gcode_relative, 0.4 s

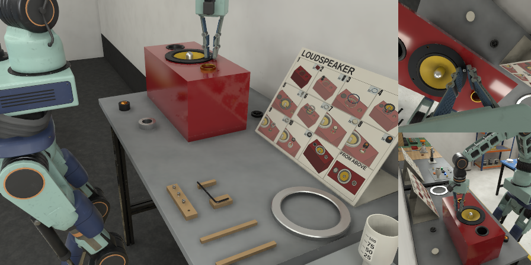R 564 79 226, -1 0 -100, 74 -67 0, 16. Base. Camera 16 -978 549, 38 80 -47, 90 -43 0

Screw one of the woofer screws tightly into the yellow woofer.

G91 G1 X0.9 Y0.1 Z0.5 A0.0 B0.1 C42.9 S15.6
